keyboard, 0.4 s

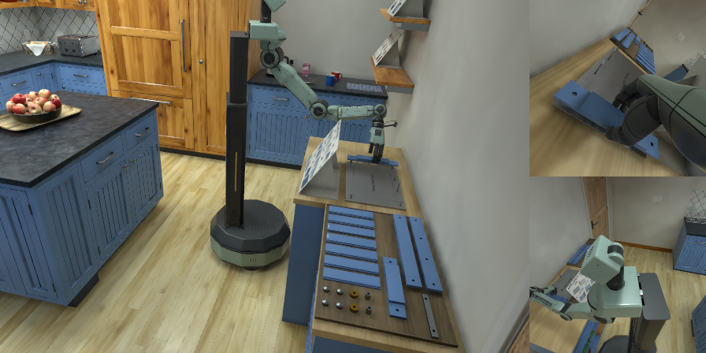R 672 844 1835, -3 100 -1, -22 -2 -97, 44, tips 20 26 149, 32 88 150, 8 88 150, -14 52 67. Base. Camera 912, 3 48 88, 100 -6 0

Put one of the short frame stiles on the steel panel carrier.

> d1 f3 x15
